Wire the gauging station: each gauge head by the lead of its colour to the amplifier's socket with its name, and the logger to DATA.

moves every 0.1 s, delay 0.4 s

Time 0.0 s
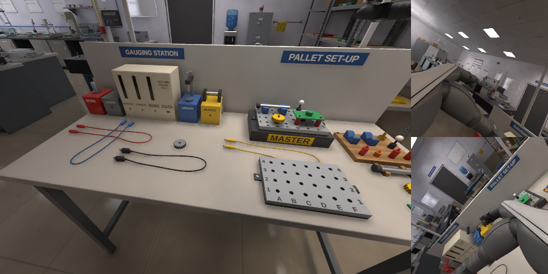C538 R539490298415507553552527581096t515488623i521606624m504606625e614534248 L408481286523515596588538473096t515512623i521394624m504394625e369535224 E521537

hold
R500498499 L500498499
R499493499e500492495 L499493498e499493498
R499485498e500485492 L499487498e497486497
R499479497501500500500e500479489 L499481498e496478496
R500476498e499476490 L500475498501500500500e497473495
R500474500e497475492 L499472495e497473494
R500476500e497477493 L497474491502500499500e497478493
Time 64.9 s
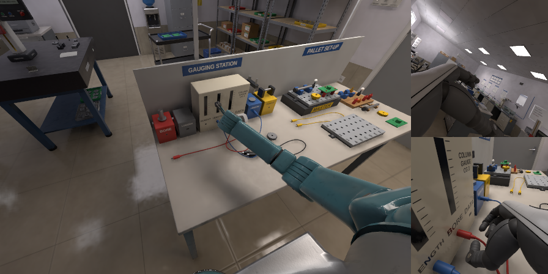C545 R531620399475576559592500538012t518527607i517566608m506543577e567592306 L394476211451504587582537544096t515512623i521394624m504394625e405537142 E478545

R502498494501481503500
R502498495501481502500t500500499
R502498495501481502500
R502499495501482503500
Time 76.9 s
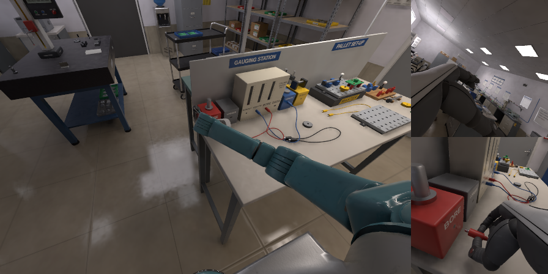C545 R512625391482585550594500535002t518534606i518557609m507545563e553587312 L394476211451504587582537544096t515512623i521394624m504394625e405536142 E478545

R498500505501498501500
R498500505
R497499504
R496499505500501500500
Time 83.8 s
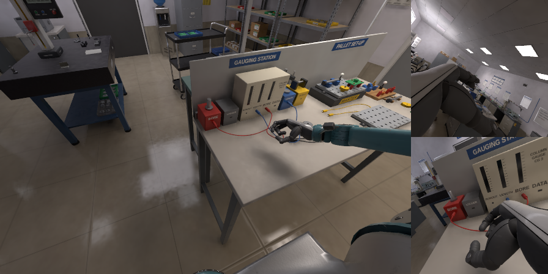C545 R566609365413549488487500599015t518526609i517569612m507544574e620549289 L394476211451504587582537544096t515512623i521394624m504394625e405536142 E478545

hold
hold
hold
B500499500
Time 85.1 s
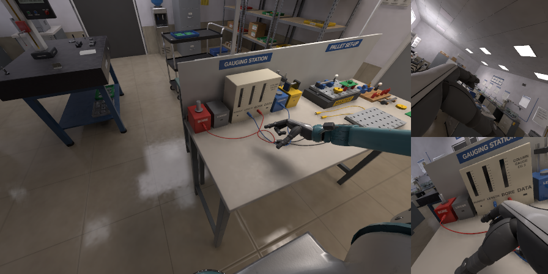C545 R566609365413549488487500599070t516488623i515604624m507544574e618549287 L394476211451504587582537544096t515512623i521394624m504394625e402537141 E478545

B500454500
B500465500
B500478500
B500491500
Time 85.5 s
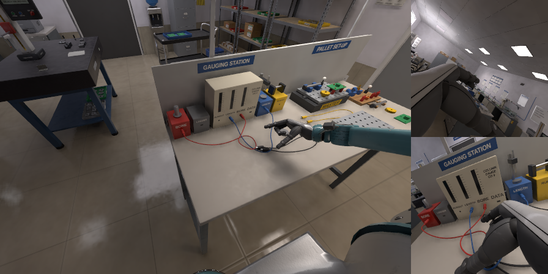C545 R566609365413548488487500599070t516488623i515604624m507544574e617549287 L394476211451504587582537544096t515512623i521394624m504394625e402537141 E478545

hold
R498499499
hold
hold
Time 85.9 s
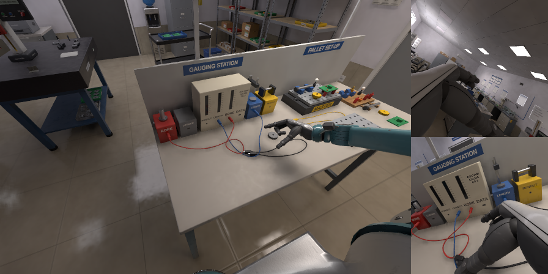C545 R566610365413548488487500599070t516488623i515604624m507544574e619549288 L394475211451504587582537544096t515512623i521394624m504394625e404536142 E478545

hold
hold
hold
hold
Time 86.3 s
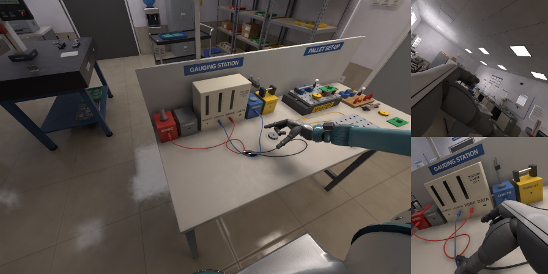C545 R566609365413549488487500599070t516488623i515604624m507544574e620549289 L394476211451504587582537544096t515512623i521394624m504394625e405536142 E478545

hold
hold
hold
hold
hold
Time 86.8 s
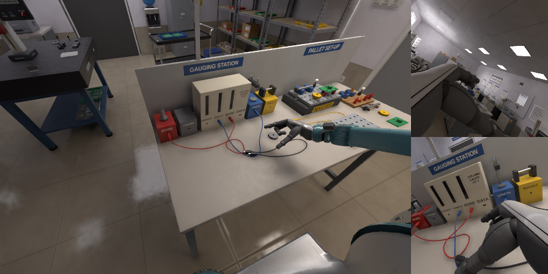C545 R566609365413549488487500599070t516488623i515604624m507544574e620549289 L394476211451504587582537544096t515512623i521394624m504394625e405536142 E478545

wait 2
R499498506502502500500t499507501i500496501
R499496512505504500500t499512501i500491501
R499493521508508499500t500515501i500488501
R499491528510510499500t500512500i500494499
R499490533512513498500t500512500i500497498
R500489536513514498500t500513500i500495499
R502490536512515497500t500512500i500490500
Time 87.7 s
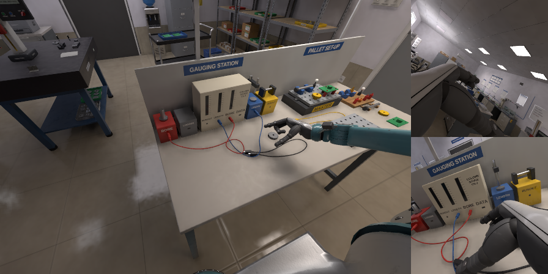C545 R566609367413549491489498599064t515492624i515599626m507544574e620549289 L394476211451504587582537544096t515512623i521394624m504394625e405536142 E478545

R506490536510517497500t500510500i500489500
R510493534507518496500t500509500i500489500
R513496531504519496500t500508500i500488500
R517500527500519495500t500508500i500488500
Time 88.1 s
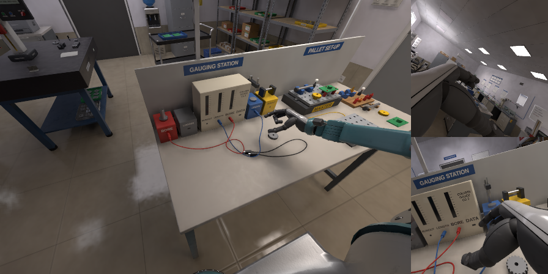C545 R566605379414550512504483599043t515509624i515589626m507544574e619553290 L394476211451504587582537544096t515512623i521394624m504394625e405536142 E478545

R519506521496518495500t501510498i501487498m500500499
R517512514491515496500t500500499i500497500m499500500
R514518505487511497500t500503499i500495499
R508522495484505498500t502518494i503481493m500500498
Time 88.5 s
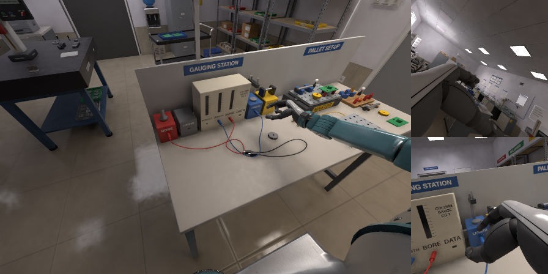C545 R570601397424552540528470591021t515523625i515574626m507544574e616562290 L394476211451504587582537544096t515512623i521394624m504394625e405536142 E478545

R503523486483499500500t500498501i500501500m501500500
R500517485486496501500t500501500i500499500
R500510487491496502500t499491503i498512503m500500501
R497507488494496502500
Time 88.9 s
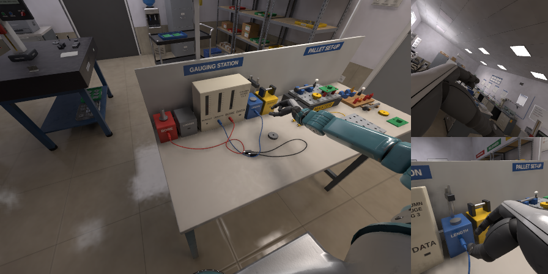C545 R576605403436560549544476587011t515528623i516565625m506544574e614565291 L394476211451504587582537544096t515512623i521394624m504394625e405536142 E478545

R497507489495496502500
R497506489495495502500
R496506487495493503500t500499500
R491506482494489505500
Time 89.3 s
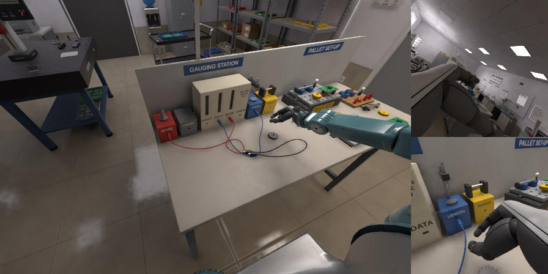C545 R577613398436568535543494590003t516533623i516559624m507544574e615554295 L394476211451504587582537544096t515512623i521394624m504394625e405536142 E478545

R489502478496487507500
R487503473498485508500e502511488
R487503472499484508500e501516486
R489504471502483509500e500524485
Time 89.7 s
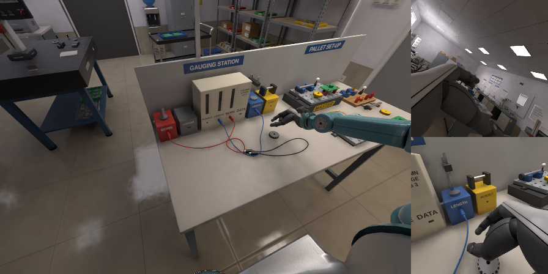C545 R576614391432569525537503593010t515529624i515565625m506544574e617550294 L394473210451504587582537544096t515512623i521394624m504394625e406534142 E478545

R489507471504483509500e499530483
R491506473506484509500e497531483
R494506476506486508500e494530485
R495504481505489507500e493525489
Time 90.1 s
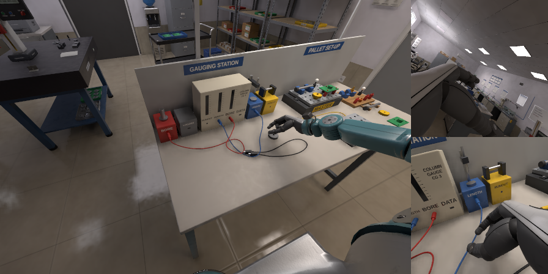C545 R571617381422562507517510598011t515529624i515565625m506544574e618557290 L394476210451504587582537544096t515512623i521394624m504394625e405537142 E478545

R497504487503493505500e494518492
R498502493e497510496
hold
R499500500500499500500
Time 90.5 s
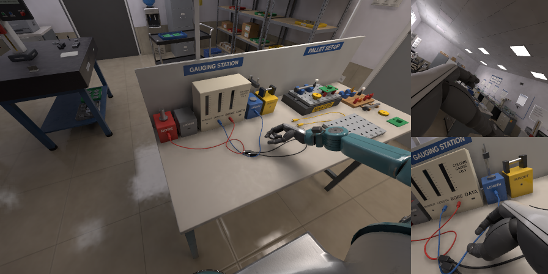C545 R567619370415553494496505600011t515529624i515565625m506544574e617569283 L394476211451504587582537544096t515512623i521394624m504394625e405536142 E478545

hold
R500500500
R499500500500500499500t500502500i500498500
R494500499501501496500t500503500i500499500
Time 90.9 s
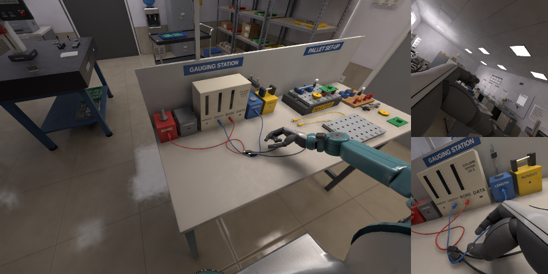C545 R566620365413548489487500599011t515529624i515565625m506544574e616573281 L394476211451504587582537544096t515512623i521394624m504394625e405536142 E478545

R487501498501501492500t500501500i500501500e506491497
R480500497501502487500i500501500e509484499
R475500496501502485500t500503499i500496499m500500499e510473505
R472500495502502484500t500501500i500498500m499500500e509463514
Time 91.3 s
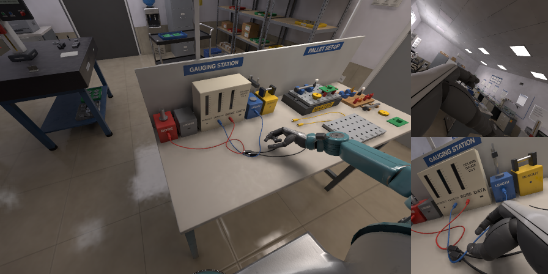C545 R566620365413548488486500599011t515529624i515565625m506544574e615573281 L394476211451504587582537544096t515512623i521394624m504394625e405536142 E478545

R473501495502502484500t500502500i500500501e504460523
R478501496501502487500t500505499i500497499m500500498e500469521
R485499497501501491500t500498500i500501500m500500501
R488500497500501492500t500502500i500497500m501500500
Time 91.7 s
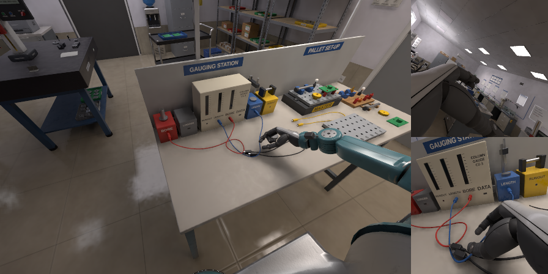C545 R560621365421560490488501599009t515530624i516565625m506544574e619567281 L394476211451504587582537544096t515512623i521394624m504394625e405536142 E478545

R488501497500501492500t499497501i499502501m500500501
R487501498501501493500t500500501i499500500
R485504498501501492500t500498500
R484507498501502490500
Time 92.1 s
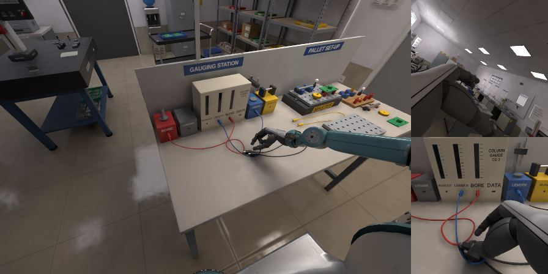C545 R550622363435576494491500600004t516534623i516562624m506544573e620554288 L394476211451504587582537544096t515512623i521394624m504394625e405536142 E478545

R488510499501502492500t500499500
R494512500501501496500
R500513500
R503512500
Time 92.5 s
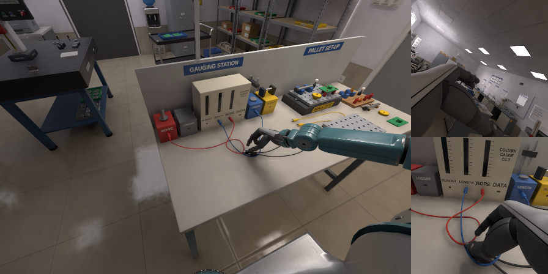C545 R544623362444583495492501600006t515532624i515563625m506544574e618556290 L394476211451504587582537544096t515512623i521394624m504394625e405536142 E478545

R505508500
R506503501
R506501501
R503500500
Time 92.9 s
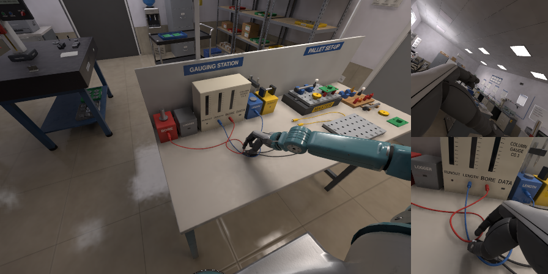C545 R541628361450586497494500600007t515531624i515563625m506544574e616563290 L394476210451504587582537544096t515512623i521394624m504394625e405536142 E478545

hold
Rt500502500
Rt500505500i500497500
hold
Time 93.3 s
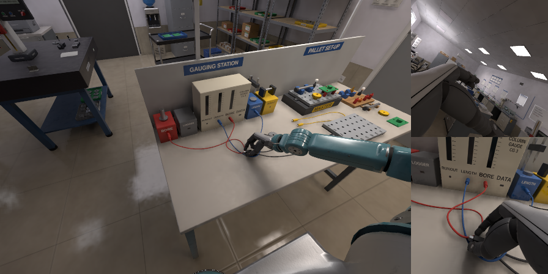C545 R544630362450586497494500600007t515531624i515563625m506544574e616562290 L394476210451504587582537544096t515512623i521394624m504394625e405536142 E478545

Rt500505500i500497500
Rt500505500i501496500
Rt500503499i500498499
Rt500507498i501493498m500500498
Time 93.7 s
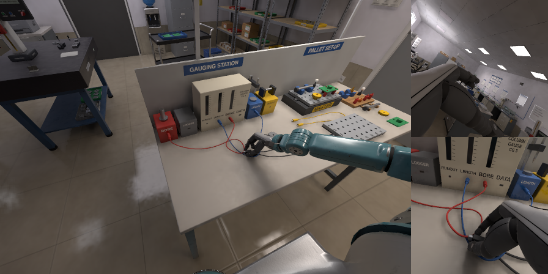C545 R544630362450586497494500600005t515533624i515562625m506544574e616562290 L394476211451504587582537544096t515512623i521394624m504394625e405536142 E478545

Rt500509497i501491498m500500497
Rm500500497
Rm500500497
Rt501509497m500500497
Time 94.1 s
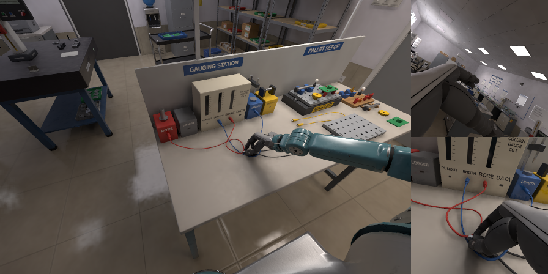C545 R544630362450586497494500600001t515536625i516560625m506544574e616562290 L394476211451504587582537544096t515512623i521394624m504394625e405536142 E478545

Rm500500497
hold
Rm500500497
hold
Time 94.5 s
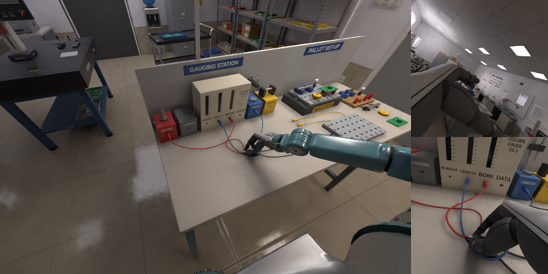C545 R544630362450586497494500600000t515537624i516559626m506544570e616562290 L394476211451504587582537544096t515512623i521394624m504394625e405536142 E478545

R500500502500501499500
R502498505500503499500m500500497
R503497509500505500500
R504498512500508500500
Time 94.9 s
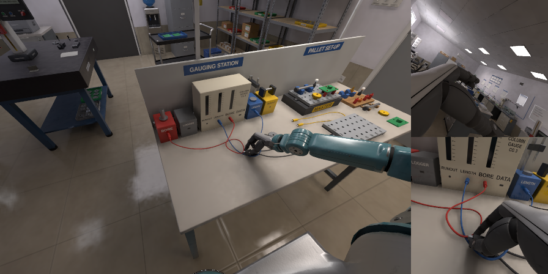C545 R544630362450586497494500600000t515537624i516559626m506544567e616562290 L394476211451504587582537544096t515512623i521394624m504394625e405536142 E478545

R504499513500509500500
R504499513500509500500e496506502
R504500512500507500500
R503502509501504500500
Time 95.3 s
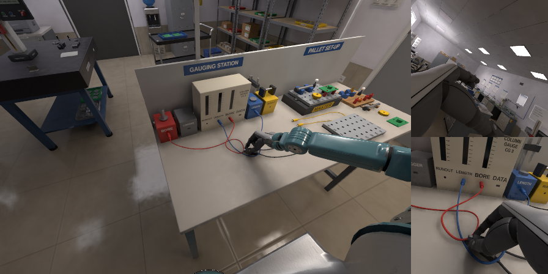C545 R545629364450587499499500600000t515537624i516559626m506544564e616563290 L394476211451504587582537544096t515512623i521394624m504394625e405536142 E478545

R501504506500502500500t501505499i501495499m500501500
Rt500501500i500499500m500501500
Rt500499500i500501500m500499500
Rt500499500i500502500m500499500
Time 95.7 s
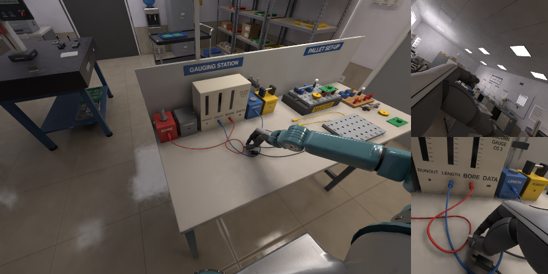C545 R546629369450587504509500600000t515537624i516559626m506544563e614566290 L394476211451504587582537544096t515512623i521394624m504394625e405537142 E478545

Rt500498500i500502500
Rt500498500i499503500
Rt500494500i499505500m500500502
Ri500503499m500500505
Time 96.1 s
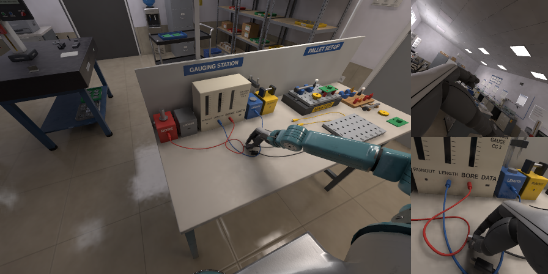C545 R546630371450587505511500599002t515536625i516560626m506545563e613567291 L394476211451504587582537544096t515512623i521394624m504394625e405537142 E478545

Rm500500504
Rt500498500m500500507
hold
Rm500500505
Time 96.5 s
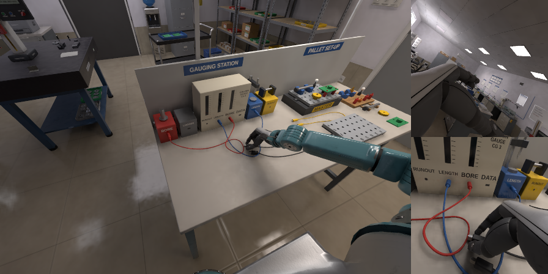C545 R546630371451587505511500599008t515531625i515565626m507544565e613567291 L394476211451504587582537544096t515512623i521394624m504394625e405537142 E478545

R500497500
R501489500
R504483500501500502500
R510482499501500507500
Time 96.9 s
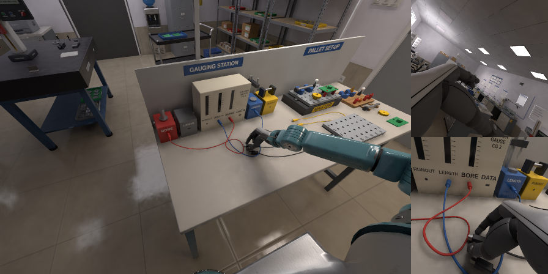C545 R546630371451587505511500599011t515529625i516566625m507543572e613567291 L394476211451504587582537544096t515512623i521394624m504394625e405537142 E478545

R518487497501500512500
R524492497501500516500
R523497497502499517500
R518499499502500513500e503477505
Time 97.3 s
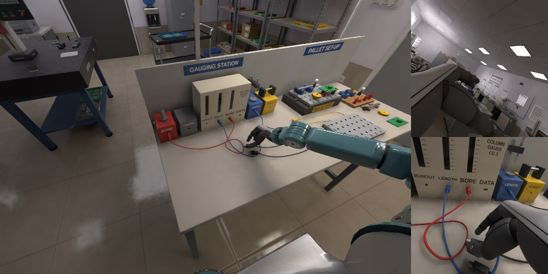C545 R547625370449586506511500599011t515529625i516566625m507543574e615564291 L394476211451504587582537544096t515512623i521394624m504394625e405537142 E478545

R514499500502501509500e501482506
R512499500501501507500e500489504
R511501498500500506500e500494502
R510501498500499506500e500496501
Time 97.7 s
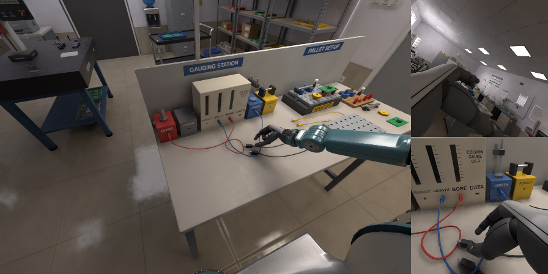C545 R555622369432573507510500599011t515529625i516566625m507543574e619553289 L394476211451504587582537544096t515512623i521394624m504394625e405537142 E478545

R511501497500500507500
R516501497501500511500
R520501497501500513500
R517502498501500511500
